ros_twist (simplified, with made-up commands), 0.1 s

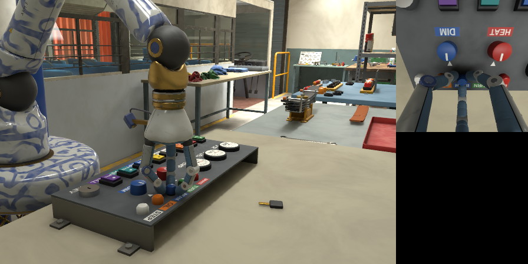R 508 -1 65, 0 -1 -100, 50 87 0, 20, tips 0 -17 146, 14 9 146, -18 11 147. Base. Camera 846 -513 322, -46 85 -24, 88 48 1

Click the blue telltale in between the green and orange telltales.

twist: {linear: {x: 0.000, y: 0.000, z: 0.000}, angular: {x: 0.00, y: 0.00, z: 0.00}}
gripper: {position: 0.025}
thumb: {thumb_x: 0.000, thumb_y: -0.018, thumb_z: 0.001}
index: {index_x: 0.000, index_y: 0.000, index_z: 0.000}
middle: {middle_x: 0.000, middle_y: 0.000, middle_z: 0.000}
cmd_vel: {linear: {x: 0.000, y: 0.000}, angular: {z: 0.00}}
